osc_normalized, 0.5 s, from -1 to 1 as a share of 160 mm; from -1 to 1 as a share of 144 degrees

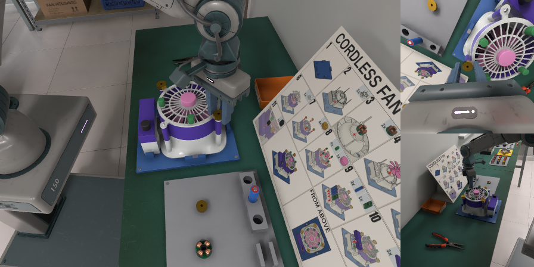R 586 51 123, 0 0 -100, -76 65 0, 31. Camera 605 -335 542, -10 61 -78, 99 10 -5

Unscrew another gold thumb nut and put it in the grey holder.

[-0.002, 0.000, 0.000, -0.001, 0.003, 0.386, 1.00]
